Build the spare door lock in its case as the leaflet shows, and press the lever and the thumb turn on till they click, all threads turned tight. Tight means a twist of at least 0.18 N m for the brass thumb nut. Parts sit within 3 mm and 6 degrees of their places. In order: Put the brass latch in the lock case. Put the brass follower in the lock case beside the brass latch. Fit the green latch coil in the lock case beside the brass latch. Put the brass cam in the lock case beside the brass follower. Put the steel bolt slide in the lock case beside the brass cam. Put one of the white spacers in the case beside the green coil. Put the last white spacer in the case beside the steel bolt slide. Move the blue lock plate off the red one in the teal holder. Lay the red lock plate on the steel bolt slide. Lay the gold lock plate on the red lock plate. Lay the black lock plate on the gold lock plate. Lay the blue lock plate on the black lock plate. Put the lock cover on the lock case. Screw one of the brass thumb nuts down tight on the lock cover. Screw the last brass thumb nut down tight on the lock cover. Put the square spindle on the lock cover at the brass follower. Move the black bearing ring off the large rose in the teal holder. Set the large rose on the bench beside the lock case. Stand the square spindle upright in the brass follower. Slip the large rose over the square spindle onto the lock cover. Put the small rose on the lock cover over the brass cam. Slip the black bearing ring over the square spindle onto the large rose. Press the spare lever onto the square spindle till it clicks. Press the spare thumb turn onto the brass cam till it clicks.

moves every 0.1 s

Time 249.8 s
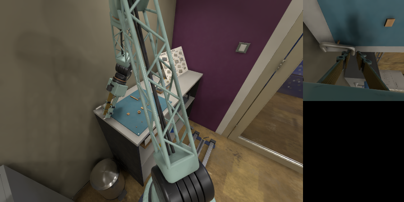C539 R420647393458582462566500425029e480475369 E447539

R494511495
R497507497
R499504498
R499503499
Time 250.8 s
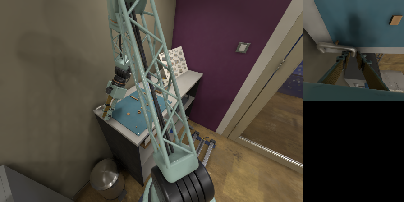C539 R418650391458582463566500425029e478477370 E447539

hold
hold
hold
hold
hold
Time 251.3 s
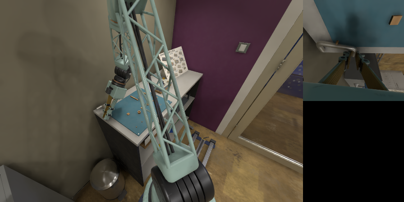C539 R418650391458582463566500425018e478477370 E447539

R500491500
R500478500
R500461500
R500451500
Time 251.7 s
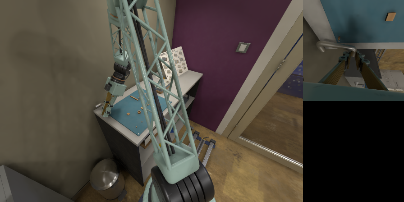C539 R418641391458583463566500425018e480472364 E447539

R501454500
R501465500500499502500
R505479499503496506500
R512486499506493510500
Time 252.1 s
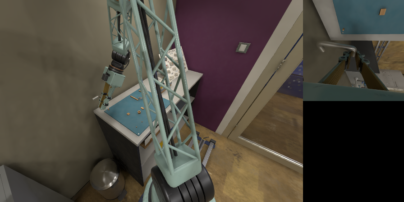C539 R419625391457583464568504427018e486464353 E447539

R518488503511491513500
R522488508514490514500
R522491513516490514500
R521494516517489512500
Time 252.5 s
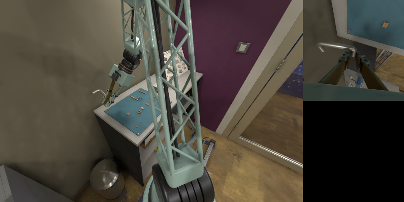C539 R428620394444578474573533441018e497459349 E447539

R519497518518489510500
R517498520520489509500
R515500520521490508500
R514501520521490507500
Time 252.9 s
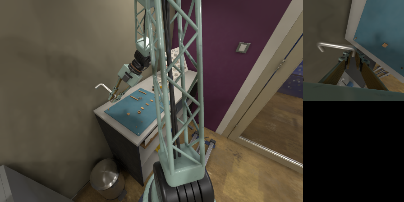C539 R436619402435575486574558466018e504459349 E447539

R513502521522489506500
R513504521522489505500
R512504522523489504500
R511505522523489502500
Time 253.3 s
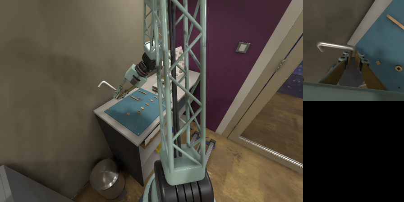C539 R441621412430572498572570501018e509459352 E447539

R510507521523489501500
R509507521523489500500
R508508522524488499500
R507510522523488497500
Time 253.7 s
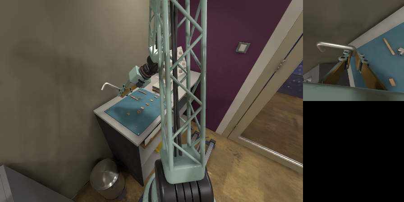C539 R445623420429570509569565533018e511461356 E447539

R506512522523488496500
R504512521523488496500
R502514521523487495500
R500516520522486494500
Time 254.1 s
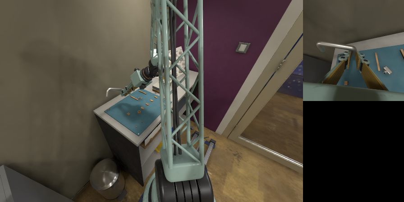C539 R448630431431570519560541569018e511465362 E447539

R498519518521486493500
R496520516521486493500
R494520513519486493500
R493519510516488493500
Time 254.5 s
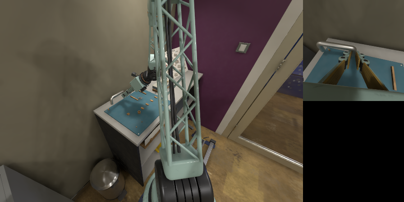C539 R446638438433570525545511589018e508471370 E447539

R494516505510492495500
R496513502504497498500
R499508500501499499500
R500505500
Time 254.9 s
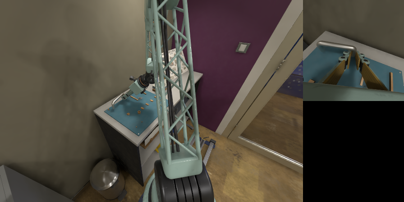C539 R445644440435571527538500592018e506474375 E447539

hold
R500500500
R500500499500500501500
R500500500
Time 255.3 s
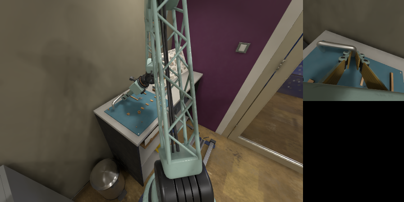C539 R445645439435571527538500593018e506475375 E447539

hold
hold
R500502499501499501500
R500504499502499503500
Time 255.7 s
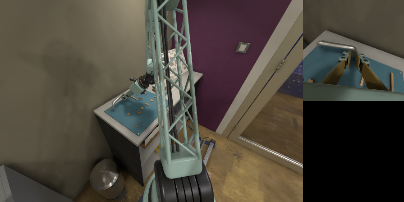C539 R445645439434570527537499593018e506475376 E447539

R501505500502499503500
R501505500501499502500
R500506500
R500507500
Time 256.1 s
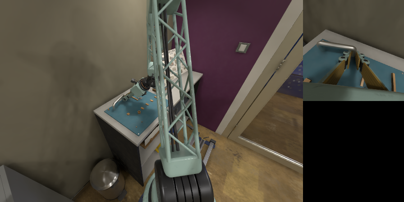C539 R445648439432568528536498593018e507478380 E447539

R500506500
R500500500
hold
hold
